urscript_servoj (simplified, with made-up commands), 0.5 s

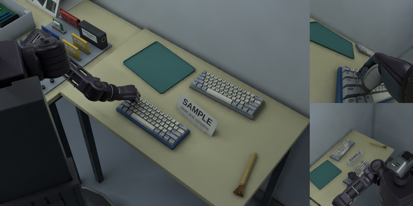R joints 65 -8 147 129 34 -53 -86, 174 -424 50, 8 -33 -94, -5 -95 32, 0, tips 18 37 67, 14 40 105, 5 37 63, -9 33 55, -19 33 50. Torso joints 742. Base. Camera -845 -168 1260, 61 -21 -76, -35 -94 -2
servoj([1.1414, -0.1461, 2.5574, 2.2451, 0.5914, -0.9192, -1.4943])
rq_move(255)
set_thumb([0.018, 0.037, 0.067])
set_index([0.014, 0.040, 0.105])
set_middle([0.005, 0.037, 0.063])
set_ring([-0.009, 0.033, 0.055])
set_little([-0.019, 0.033, 0.050])
set_torso([0.742])
set_base([0.000, 0.000, 0.0000])

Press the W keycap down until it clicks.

servoj([1.0657, -0.1136, 2.5547, 2.2033, 0.5889, -0.9494, -1.4640])
set_thumb([0.018, 0.038, 0.067])
set_index([0.015, 0.041, 0.105])
